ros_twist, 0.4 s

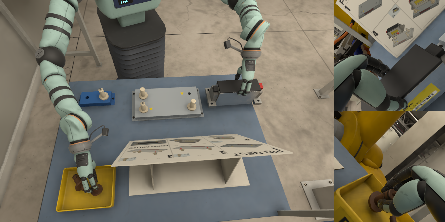R 768 -388 48, 49 -9 -87, 85 -15 50, 12, tips 13 27 104, 18 51 106, 3 52 105. L 659 224 109, 0 0 -100, -94 34 0, 49, tips 13 -8 105, 17 -70 106, 3 -71 106. Base. Camera 926 -226 677, -43 22 -87, 42 91 3

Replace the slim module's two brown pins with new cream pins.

right_twist: {linear: {x: -0.002, y: 0.004, z: 0.000}, angular: {x: 0.00, y: 0.00, z: 0.00}}
right_gripper: {position: 0.000}
right_thumb: {thumb_x: 0.000, thumb_y: 0.000, thumb_z: 0.000}
right_index: {index_x: 0.000, index_y: 0.000, index_z: 0.000}
right_middle: {middle_x: 0.002, middle_y: -0.003, middle_z: -0.002}
left_twist: {linear: {x: 0.000, y: 0.000, z: 0.000}, angular: {x: 0.00, y: 0.00, z: 0.00}}
left_gripper: {position: 0.035}
left_thumb: {thumb_x: 0.000, thumb_y: 0.000, thumb_z: 0.000}
left_index: {index_x: 0.000, index_y: 0.000, index_z: 0.000}
left_middle: {middle_x: 0.000, middle_y: 0.000, middle_z: 0.000}
cmd_vel: {linear: {x: 0.000, y: 0.000}, angular: {z: 0.000}}
